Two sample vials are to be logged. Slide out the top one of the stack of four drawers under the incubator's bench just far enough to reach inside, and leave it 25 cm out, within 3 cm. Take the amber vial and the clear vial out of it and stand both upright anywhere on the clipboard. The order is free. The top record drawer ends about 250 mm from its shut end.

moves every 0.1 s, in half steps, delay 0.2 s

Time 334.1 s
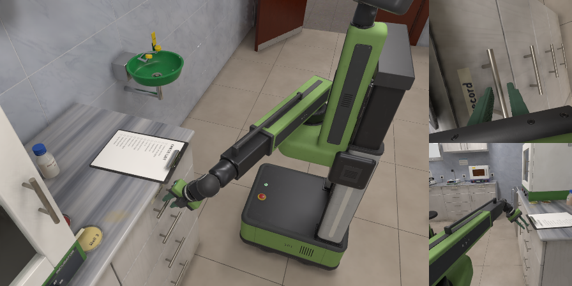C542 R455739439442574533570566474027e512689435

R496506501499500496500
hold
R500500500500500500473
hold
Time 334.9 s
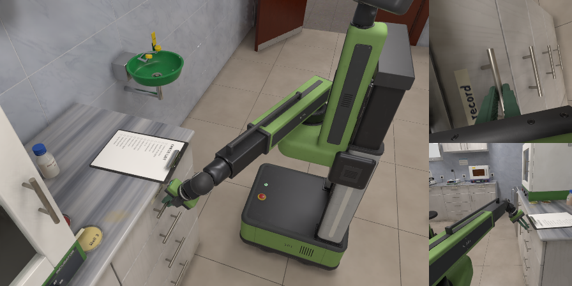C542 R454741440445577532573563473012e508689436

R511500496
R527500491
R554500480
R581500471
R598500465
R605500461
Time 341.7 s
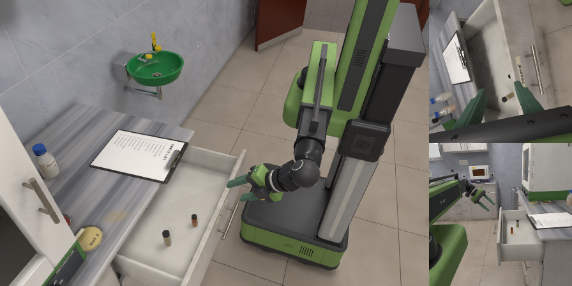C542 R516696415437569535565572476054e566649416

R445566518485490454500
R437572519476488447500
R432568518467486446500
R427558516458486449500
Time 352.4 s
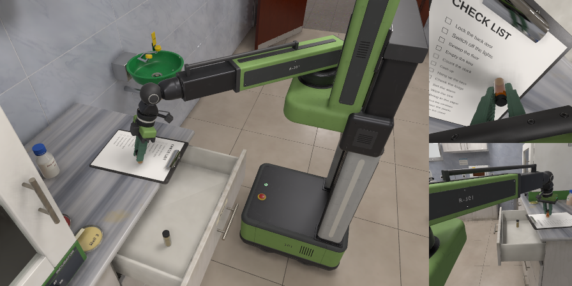C542 R429706464470594484548500412021e471643484

R499502498499500498528
hold
R500500500
hold
R501500502
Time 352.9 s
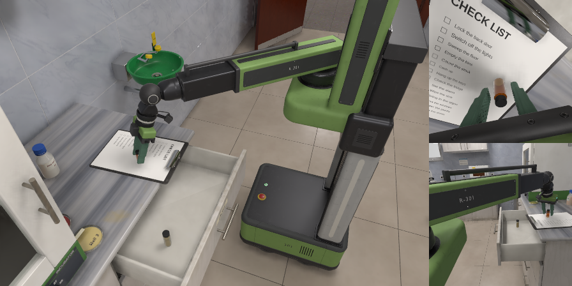C542 R429706463471594484548500412048e471643484

R508498506499500503500
R523494511497500505500
R542488518495500510500
R557486513492498515509
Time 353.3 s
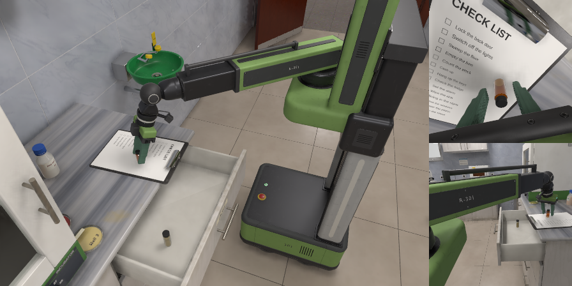C542 R430706464471594484548500412049e472643485

R561486486492496513500
R556490452495494510500
R543496414497492503500
R538498391500492500500
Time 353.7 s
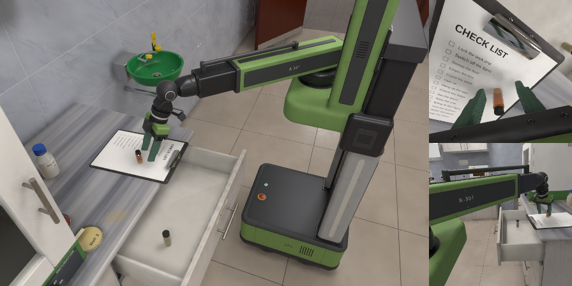C542 R439704464464591479550500413058e484643489

R534500379501490497500
R533500375501490497500
R533502375501490497500
R534502373501490497500
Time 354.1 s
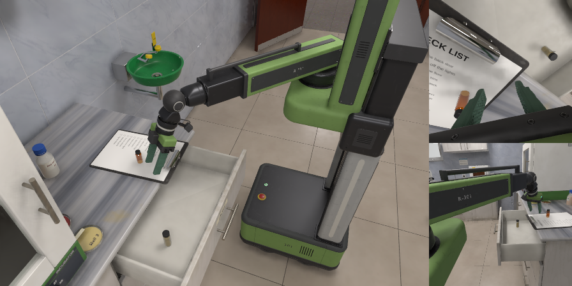C542 R445703446464591478554500416058e491643476

R534504373501490496500
R534506375503488495500
R534508379504490492500
R533508388504490492500
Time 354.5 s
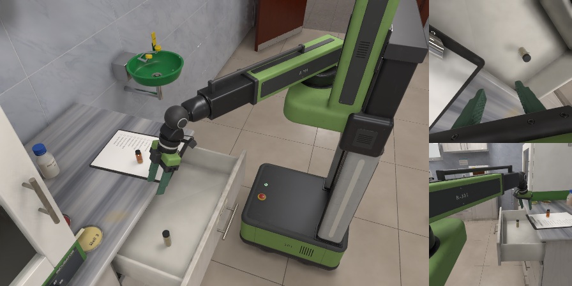C542 R451704424467592477558501419058e493643457

R526506412503492495500
R517504437501494496500
R508502468
hold
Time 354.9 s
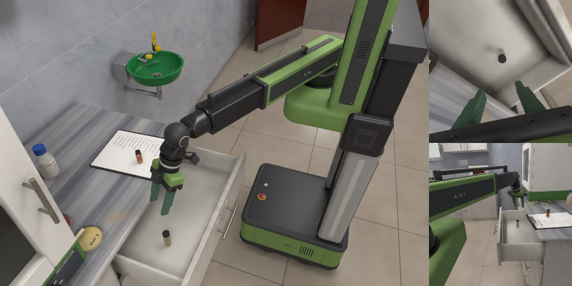C542 R456705406472593478563501422058e493643439

hold
R500498500
hold
R500500500
R500506500e499506498
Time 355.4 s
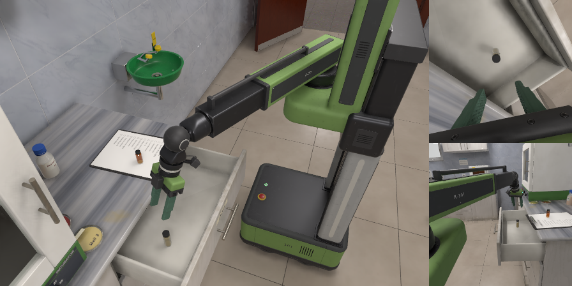C542 R457705404473593477563500423058e493643436

R500518500e499518498
R500534500e499534498
R500550500e497546497
R500564500e494554494
R498568501e494556494
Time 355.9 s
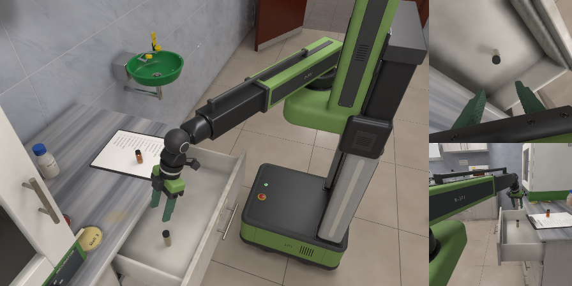C542 R457709403473594477563500423058e493645436

R498568501e494556494
R500568500e496556495
R500566500499500503500e499556498
R500568500e499556498
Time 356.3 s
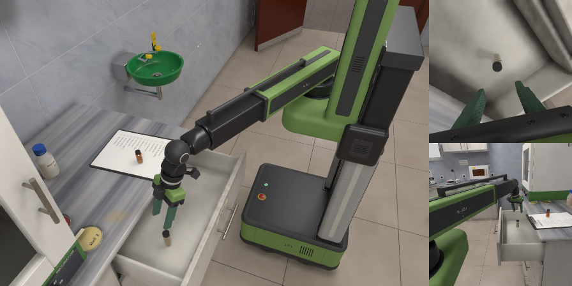C542 R457719404474594478563500423058e492655435

R500566500e500556500
R500566500e500556500
R500566500e500556500
R500566500e500556500
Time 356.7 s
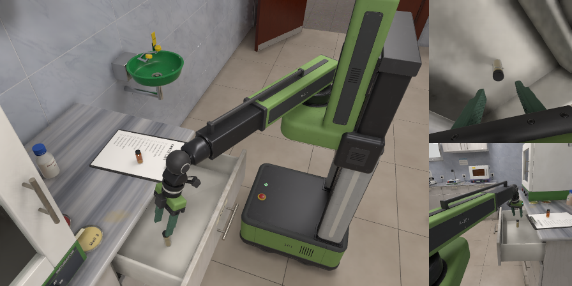C542 R457729403474594479563500423058e492665435

R500566500e500556500
R500562500e501556502
R500554500e506556506
R500540500e506544506
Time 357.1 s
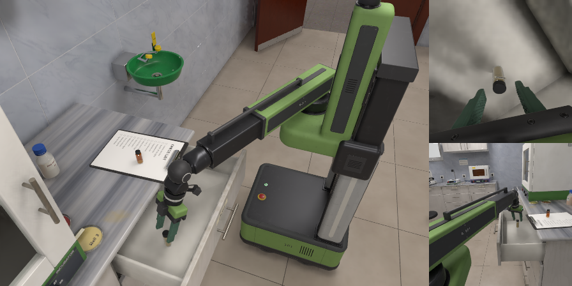C542 R457739403474594479563500423058e492675435

hold
hold
hold
R500500500500500500460
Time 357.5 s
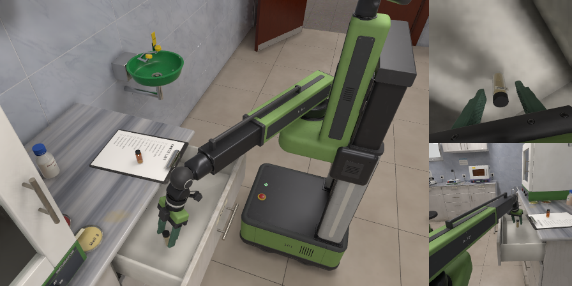C542 R457746403473594478563500423058e493683436

hold
hold
hold
hold
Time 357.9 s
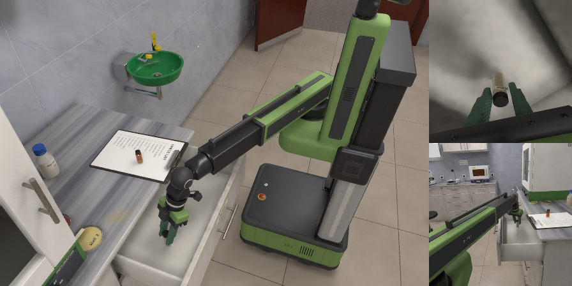C542 R457745403473594478563500423027e493683436

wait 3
R498498501
R498490501e500490500
R500478500e500478500
R501464502e500464500
R501450502e503454503
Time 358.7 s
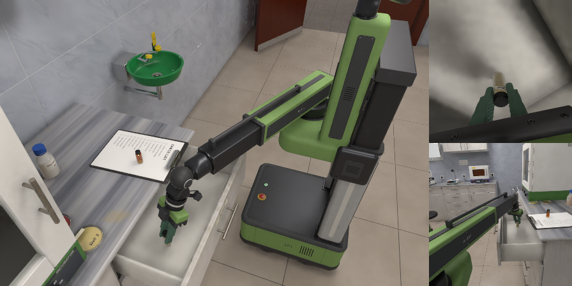C542 R457745403473594478563500423024e493682436

R500438500e506446504
R500430500e506444506
R500430500e506444504
R500430500e506444504
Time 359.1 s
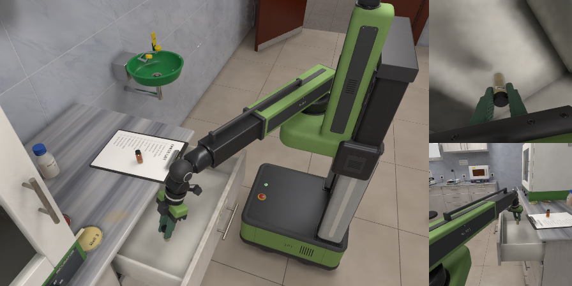C542 R457737404472593477563500423024e493675436

R500434500e503444501
R500434500e500444500
R500432500e501444502
R500434500e501444502
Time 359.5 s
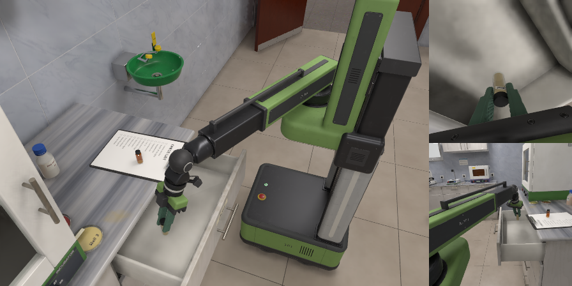C542 R457726404471593476563500423024e494665436

R500434500e500444500
R500434500e500444500
R500432500e501444502
R500432500e501444502
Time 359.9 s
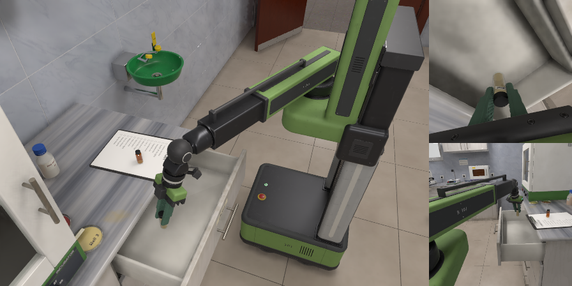C542 R457716404472593477563500423024e494655436

R500432500e501444502
R498434501e500444500
R498436501e500444500
R500440500e497444497
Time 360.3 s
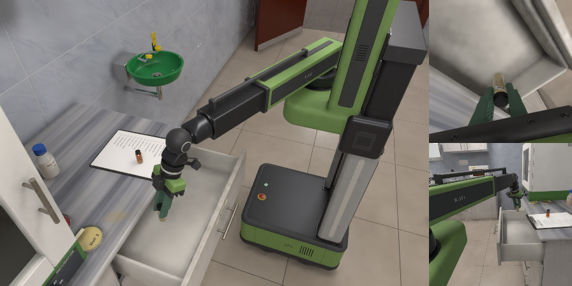C542 R457706404471593476563500423024e494645436

R500450500e494446496
R500462500e494460496
hold
hold
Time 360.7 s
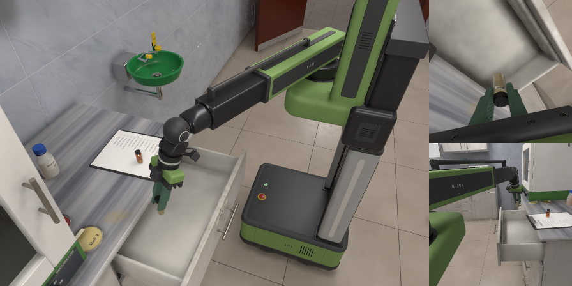C542 R457697404472593477563500423024e494635436

hold
R499500515
R496500533500502500500
R492500566500506500500
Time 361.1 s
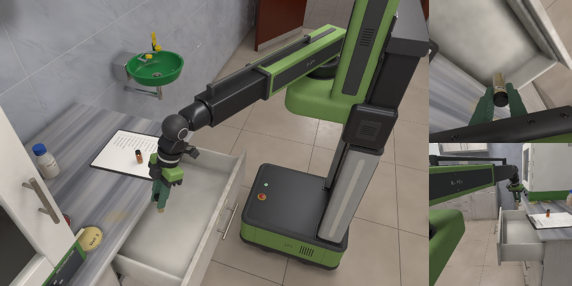C542 R457695404473594478563500423024e493633436

R487500595500508500500
R485500619500510500500
R483500632500510500500
R484500636502510499500
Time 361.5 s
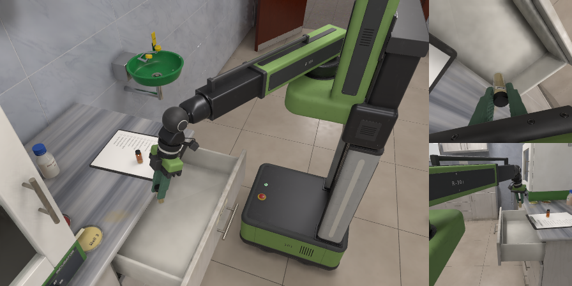C542 R455695415472593478561500421024e493633444

R485500633502510499500
R484500632502512499500
R484500632502512499500
R483500632502512499500
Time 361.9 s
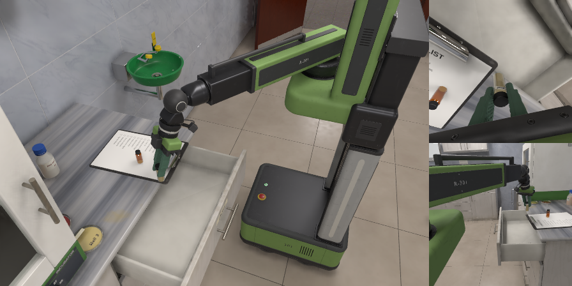C542 R453695438471593480556499417024e493633464

R483500634502510499500
R483500634502510499500
R483500632502510499500
R478500623503512501500
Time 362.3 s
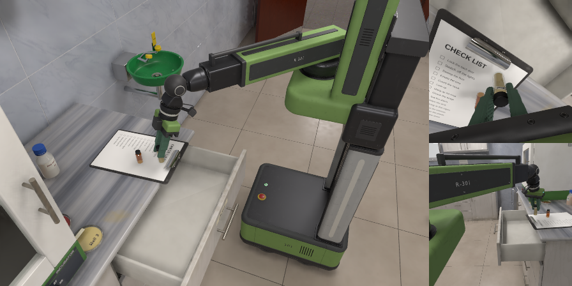C542 R450695461470594482551499414024e492633482

R470500607503512501500
R454500570500510500500
R439500531500510500500
R437500502
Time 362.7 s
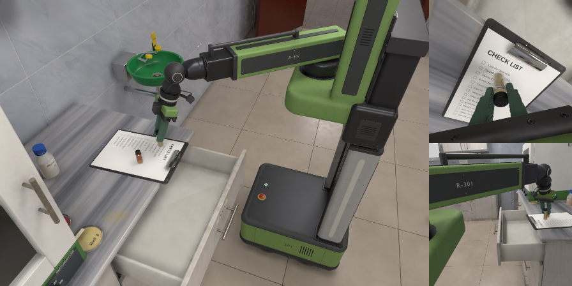C542 R446695482468594484545500411024e491633499

R450500489
R472498490501502502500
hold
hold
